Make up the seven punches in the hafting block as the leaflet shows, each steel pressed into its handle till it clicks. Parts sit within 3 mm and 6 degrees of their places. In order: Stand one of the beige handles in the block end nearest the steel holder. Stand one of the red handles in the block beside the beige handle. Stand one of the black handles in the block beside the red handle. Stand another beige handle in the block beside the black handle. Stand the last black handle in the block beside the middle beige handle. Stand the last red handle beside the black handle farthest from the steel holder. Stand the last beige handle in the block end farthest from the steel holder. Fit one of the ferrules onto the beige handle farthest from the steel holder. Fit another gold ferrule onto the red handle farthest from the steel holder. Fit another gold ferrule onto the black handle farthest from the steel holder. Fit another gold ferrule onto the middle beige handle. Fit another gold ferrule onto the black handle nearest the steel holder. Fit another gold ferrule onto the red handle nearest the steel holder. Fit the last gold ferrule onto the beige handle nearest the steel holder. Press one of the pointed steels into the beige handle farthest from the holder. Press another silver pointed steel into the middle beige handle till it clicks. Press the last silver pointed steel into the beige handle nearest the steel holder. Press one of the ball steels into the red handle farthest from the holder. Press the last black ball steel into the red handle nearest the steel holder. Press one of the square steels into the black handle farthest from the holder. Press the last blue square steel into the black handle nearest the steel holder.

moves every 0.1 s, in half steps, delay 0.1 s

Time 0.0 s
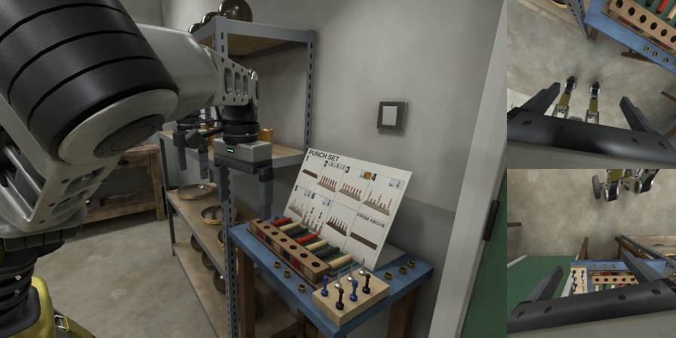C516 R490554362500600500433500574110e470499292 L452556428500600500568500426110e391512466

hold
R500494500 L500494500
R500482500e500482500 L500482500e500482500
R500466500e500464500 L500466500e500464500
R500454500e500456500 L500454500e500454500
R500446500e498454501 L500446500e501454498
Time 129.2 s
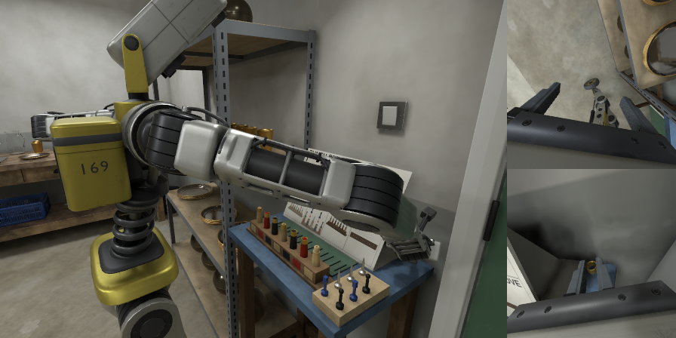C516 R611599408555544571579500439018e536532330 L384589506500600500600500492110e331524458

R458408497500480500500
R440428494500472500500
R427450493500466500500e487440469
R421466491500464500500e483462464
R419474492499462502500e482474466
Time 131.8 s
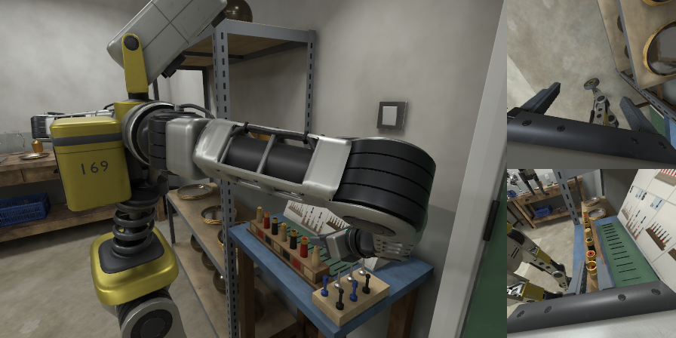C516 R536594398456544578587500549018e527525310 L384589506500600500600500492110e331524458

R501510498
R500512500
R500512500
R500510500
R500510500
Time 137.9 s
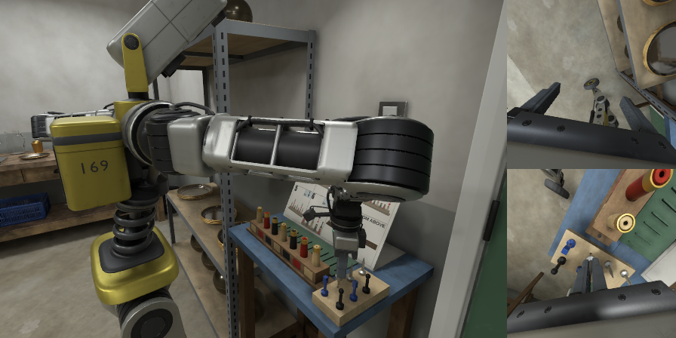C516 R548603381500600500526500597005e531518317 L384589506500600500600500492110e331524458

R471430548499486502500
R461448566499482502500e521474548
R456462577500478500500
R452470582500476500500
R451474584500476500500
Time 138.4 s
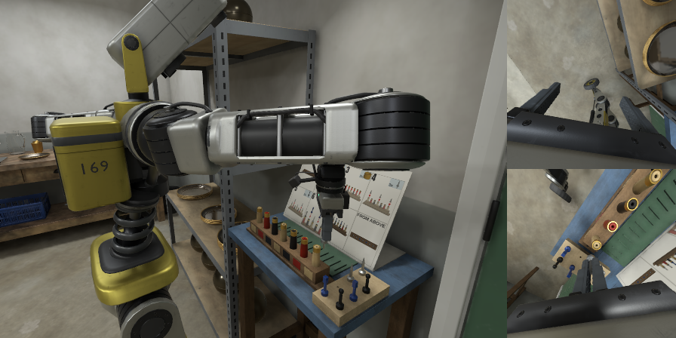C516 R539588397500600500510500599005e536512330 L384589506500600500600500492110e331524458

R451476584500476500500
R451480586500476500500e513484586
R451484586502476501500e507484592
R451488586502476501500
R451492586500476500500
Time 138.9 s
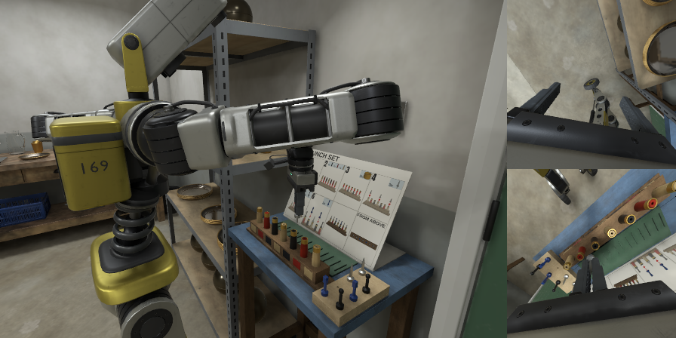C516 R526582420500600500487501599005e539508354 L384589506500600500600500492110e331524458

R451498586500476500500
R451502586502476501500
R451506586502476501500
R451510586502476501500
R451512586502476501500
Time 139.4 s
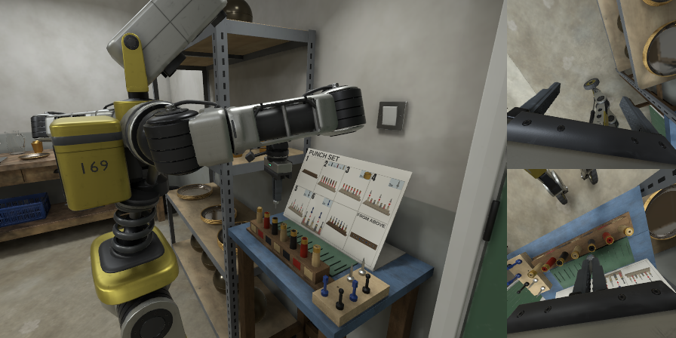C516 R512582443500600499465501594005e534511380 L384589506500600500600500492110e331524458

R453512580502478501500e461512581
R460514568500480500500
R478522543501488498500
R490524518
R499516502502498501500
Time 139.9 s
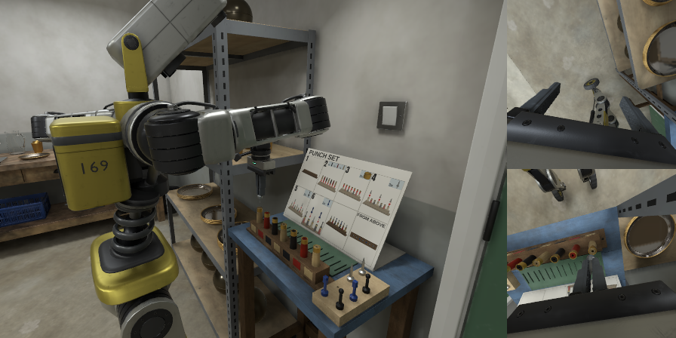C516 R502587460500600499450501587005e526515395 L384589506500600500600500492110e331524458

hold
R500500500500500500500
hold
R500500500
R501506498
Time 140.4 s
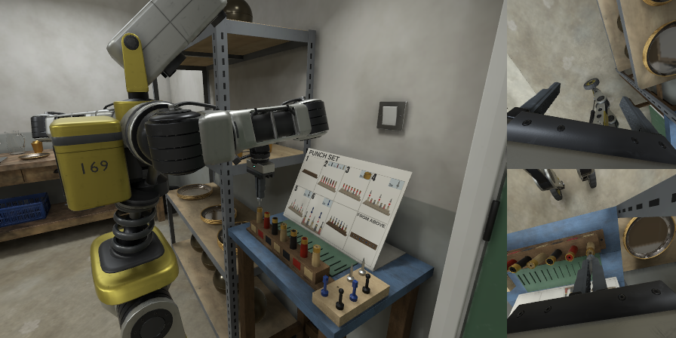C516 R502588460500600500450500587005e527515395 L384589506500600500600500492110e331524458

R501510498
R500512500
R500512500
R500512500
R500510500
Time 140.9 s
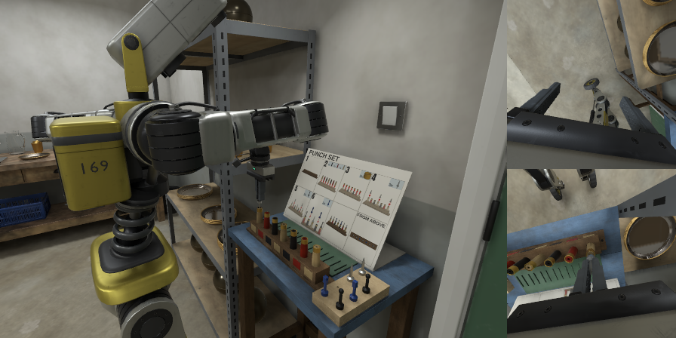C516 R502591460500600500450500587005e526517395 L384589506500600500600500492110e331524458

R500510500
R500512500
R500516500
R500518500
R500516500
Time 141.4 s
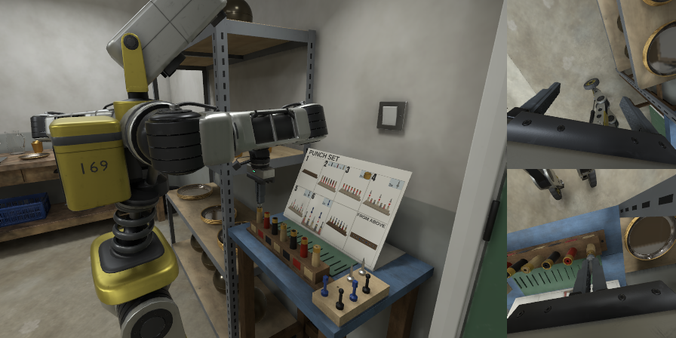C516 R502594460500600500450500587005e526518395 L384589506500600500600500492110e331524458

R498516499
R498520499
R500522500
R500524500
R500522500
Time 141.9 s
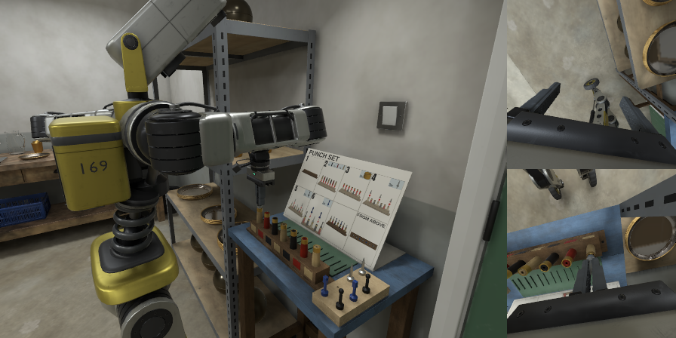C516 R502595460500600500450500587005e526519396 L384589506500600500600500492110e331524458

hold
hold
R499512497
R499504497500500500522
R500502500
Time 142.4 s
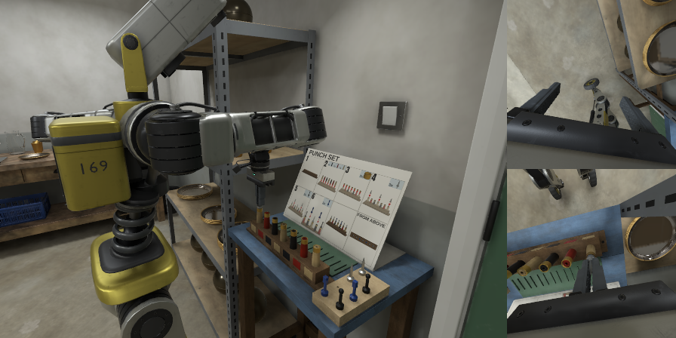C516 R502596460500600500450501587024e526519395 L384589506500600500600500492110e331524458

hold
hold
R500496500
R500480500
R501458498
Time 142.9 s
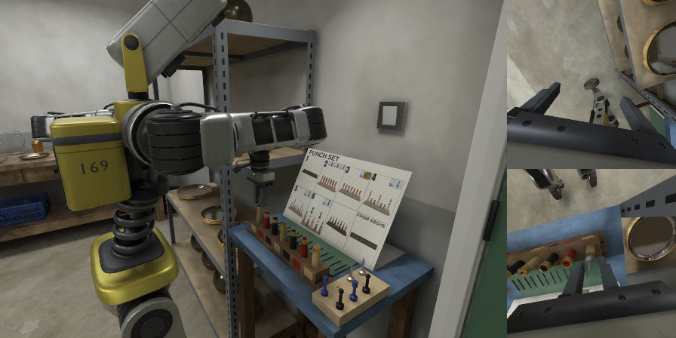C516 R502594460500600500450500587027e526518395 L384589506500600500600500492110e331524458

R505432493
R513420484
R531434459
R550462434
R562490420
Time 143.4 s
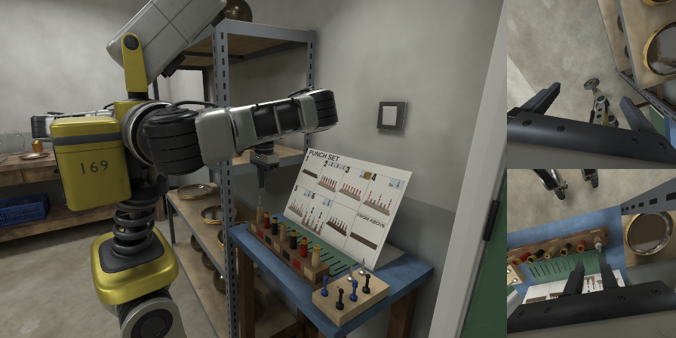C516 R508578451500600500450500587027e532509384 L384589506500600500600500492110e331524458

R566508417e535492408
R564516416
R562516415
R564520416
R566524417
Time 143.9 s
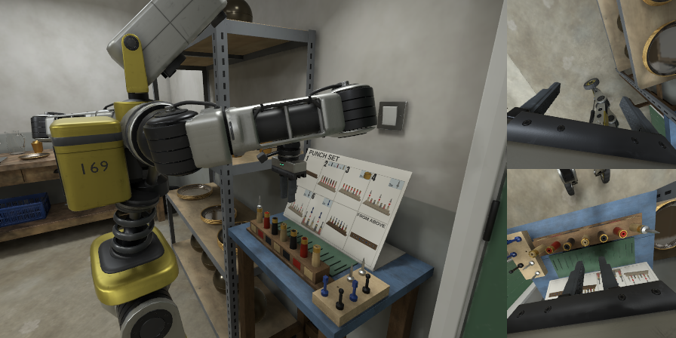C516 R526581429500600500450500587027e539510359 L384589506500600500600500492110e331524458

R563526418
R562528420
R562532420e494512421
R562534420e490508426
R560536419
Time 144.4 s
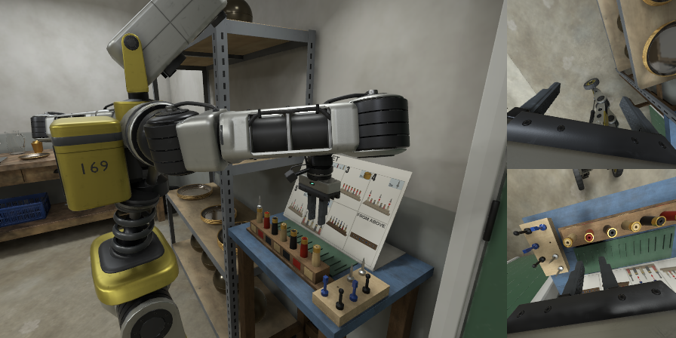C516 R543589406500600500450500587027e539514337 L384589506500600500600500492110e331524458

R560536419
R558536425
R553534431
R537532455
R518530477
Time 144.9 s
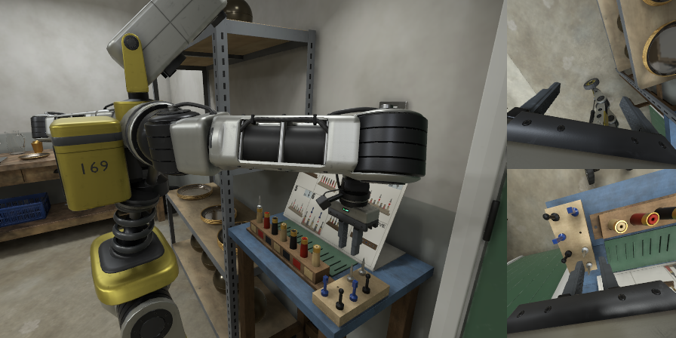C516 R557599388500600500450500587027e535518324 L384589506500600500600500492110e331524458

R505518493
hold
hold
hold
R502500501
R502508501
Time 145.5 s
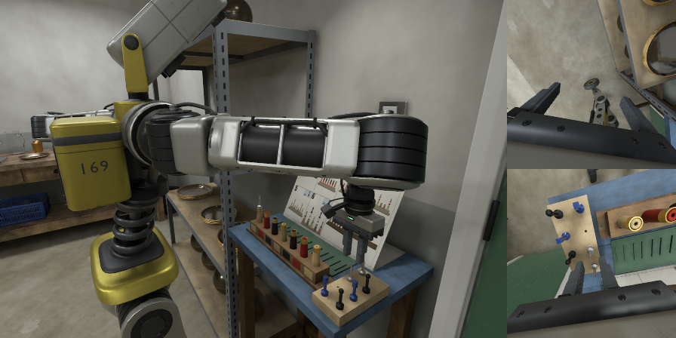C516 R558601387500600500450500587027e535519324 L384589506500600500600500492110e331524458

R501522498
R501538498
R500548500
R500546500
R500534500e503508512
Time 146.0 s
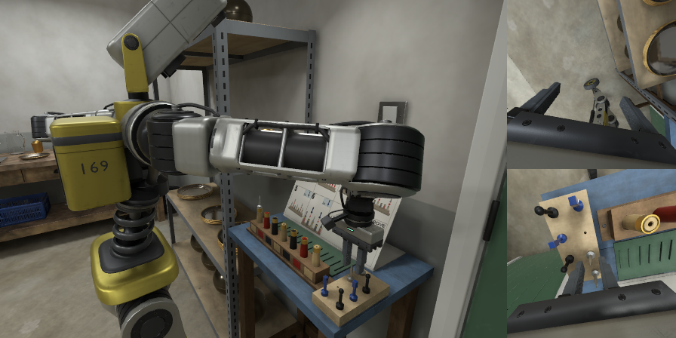C516 R558611387500600499450500587027e536523327 L384589506500600500600500492110e331524458

R500520500
R500508500
hold
hold
R500500500500500500472
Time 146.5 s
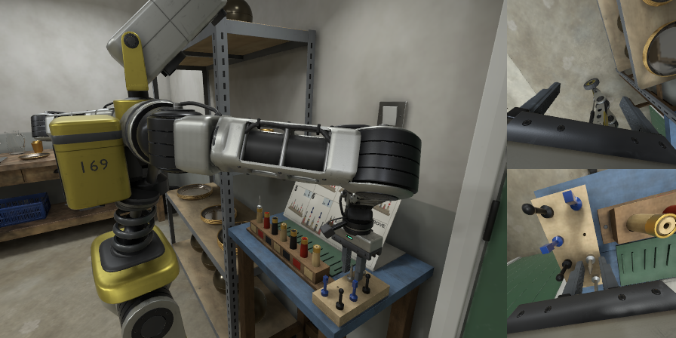C516 R558613387500600500450500587027e536523328 L384589506500600500600500492110e331524458

hold
hold
hold
R500490500
R500474500
R495452507
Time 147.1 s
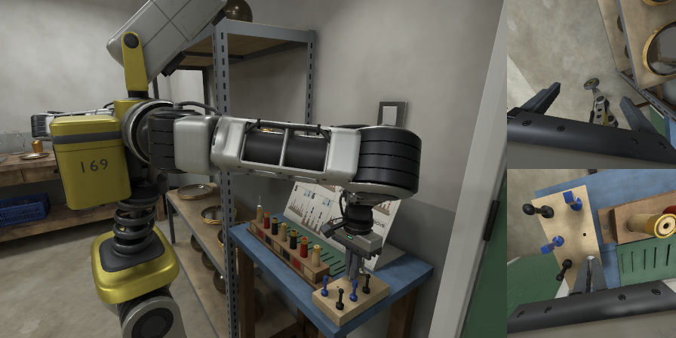C516 R558612387500600499450500587005e536522327 L384589506500600500600500492110e331524458

R484434517
R468434534
R451446553
R440458566e512480542
R437462571e514478549
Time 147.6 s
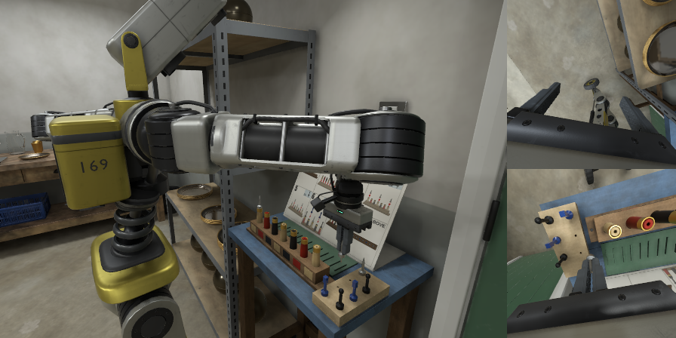C516 R550597396500600500450500587005e537517331 L384589506500600500600500492110e331524458

R437464571e513484556
R435466572e511484566
R435474572e509486571
R435476572e506490574
R437480571e502488572
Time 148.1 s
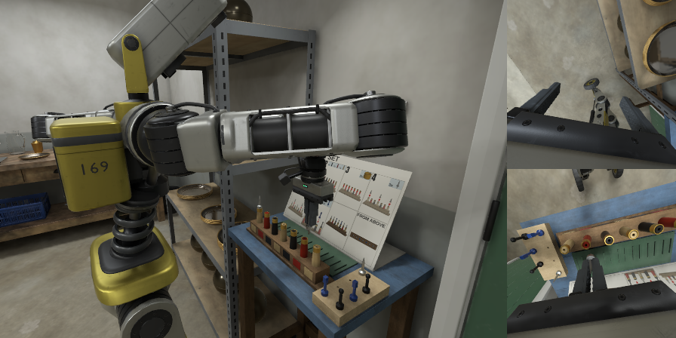C516 R532588415500600499450501587005e540512349 L384589506500600500600500492110e331524458

R439486567
R453494554502500501500
R474512530
R492520509
R497512501
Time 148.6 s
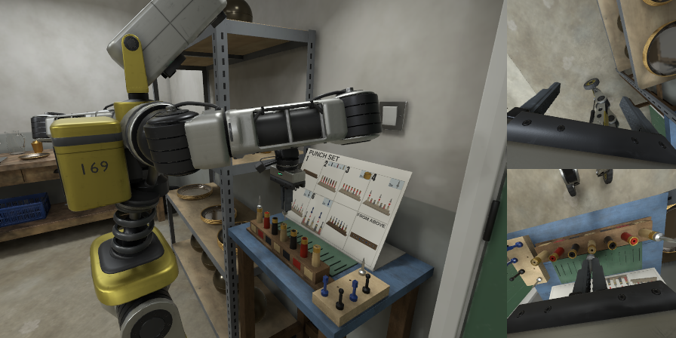C516 R520587429500600500450500587005e539513362 L384589506500600500600500492110e331524458

hold
hold
hold
hold
R501504498
R501510498
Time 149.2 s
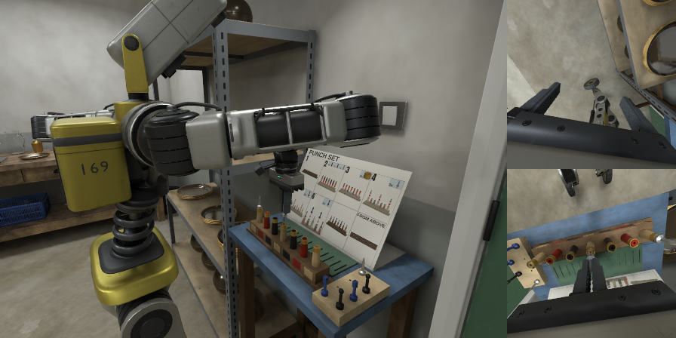C516 R520588429500600500450500587005e539513362 L384589506500600500600500492110e331524458

R501512498
R500512500
R499510502
R499510502
R500512500
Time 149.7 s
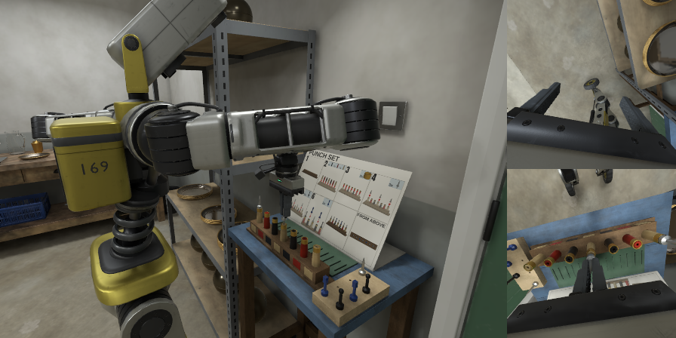C516 R520591429500600500450500587005e539515362 L384589506500600500600500492110e331524458

R500512500
R500514500
R500516500
R500516500
R501516498
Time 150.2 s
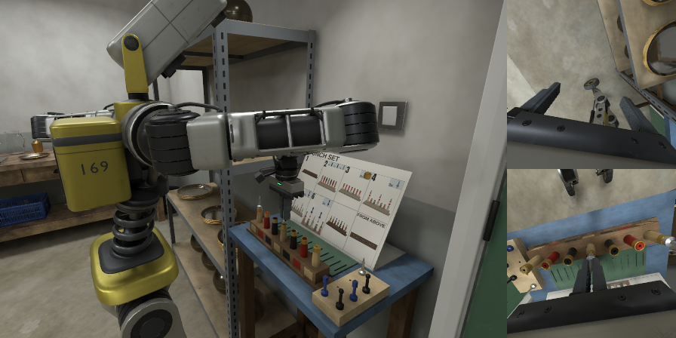C516 R520594429500600500450500587005e539516363 L384589506500600500600500492110e331524458

R501518498
R499522497
R499526497
R501524498
R501524498
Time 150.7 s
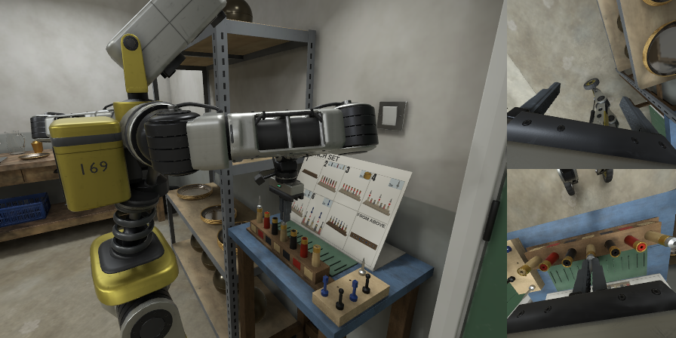C516 R520595429500600500450500587005e539517363 L384589505500600500600500492110e331524458

hold
hold
R499512497
R499504497500500500522
R499502497
hold
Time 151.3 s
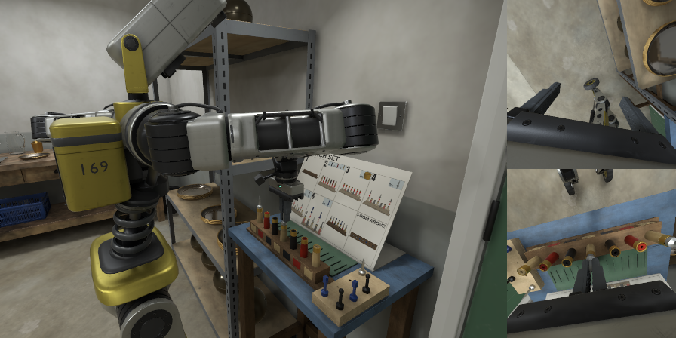C516 R520595429500600500450500587023e539517363 L384589506500600500600500492110e331525458

R500498500
R500496500
R502482501
R500464500
R503440497
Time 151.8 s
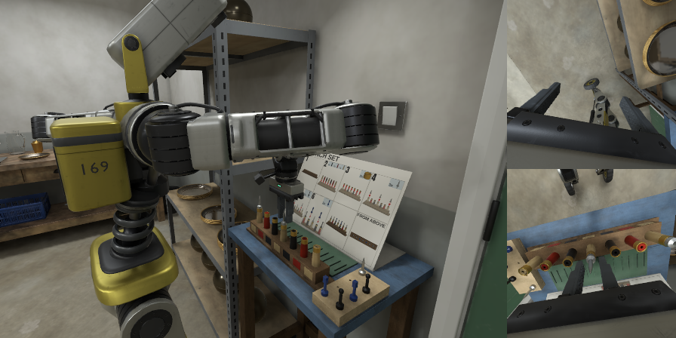C516 R520593429500600500450500587027e539515362 L384589506500600500600500492110e331524458

R512426492
R535440474e500464459
R557464457
R570494447
R574516442
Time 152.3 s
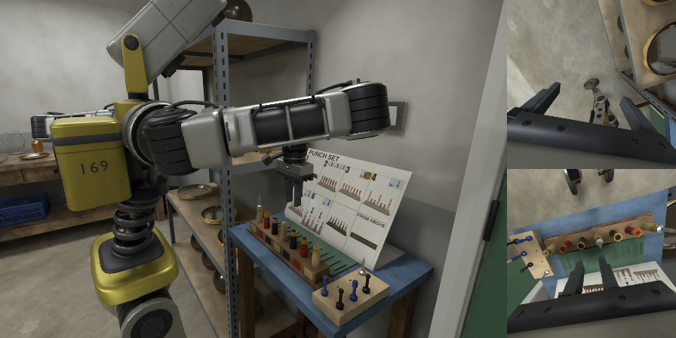C516 R529579422500600501450500587027e539509350 L384589506500600500600500492110e331524458

R576530443
R576532443
R574536444
R573540446
R573542446
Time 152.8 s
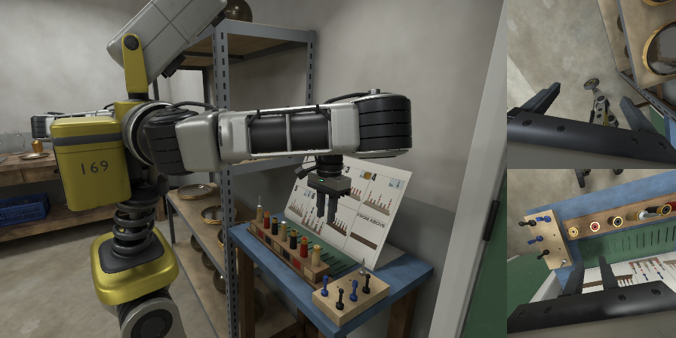C516 R550587406500600500450500587027e538515336 L384589506500600500600500492110e331524458

R570542447e495514476
R564542451e497512486
R557538457
R539534471
R518530488
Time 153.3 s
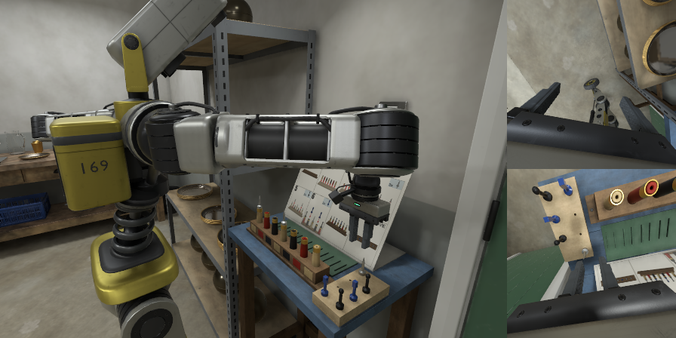C516 R567598393500600500450500587027e538519332 L384589506500600500600500492110e331524458

R505518498
hold
hold
hold
hold
R498514499
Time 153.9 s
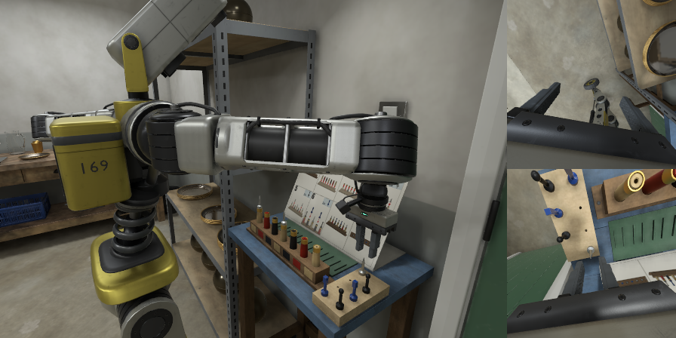C516 R568601393500600500450500587027e538520332 L384589506500600500600500492110e331524458

R498532499
R500546500497502501500
R502548501
R501540498500500500500
R500528500
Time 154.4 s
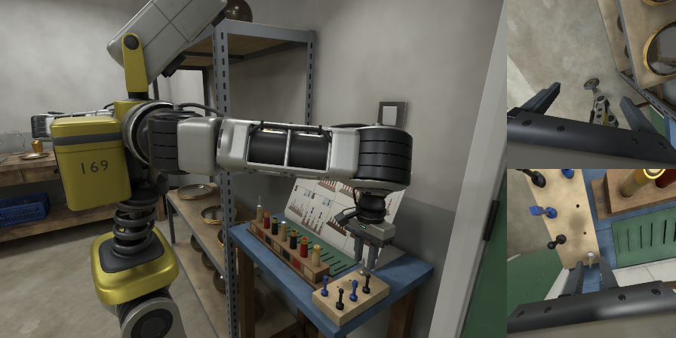C516 R568612392500600499450500587027e538525336 L384589506500600500600500492110e331524458

R500514500
hold
hold
R498500499500500500472
hold
hold
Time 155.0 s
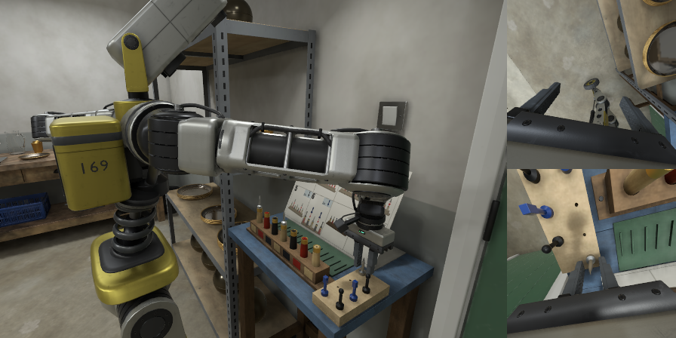C516 R568614392500600499450500587006e538526336 L384589506500600500600500492110e331524458

hold
R500496500
R502484501
R500466500
R488446502
